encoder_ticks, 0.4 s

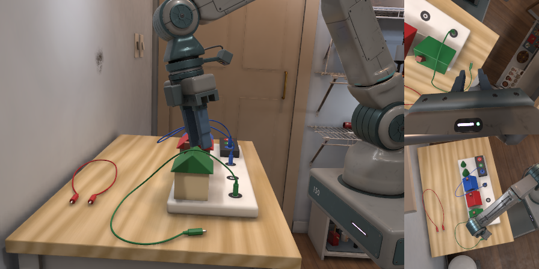R joints -3 25 11 93 2 74 -13, 521 118 184, -23 7 -97, -42 89 16, 30. Torso joints 502. Base. Camera 608 735 352, -14 -96 -24, -99 13 5
2011,2337,2173,3102,2074,2894,1901,30,502,0,0,2048

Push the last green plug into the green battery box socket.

1944,2528,2141,2922,2056,3043,2051,30,502,0,0,2048
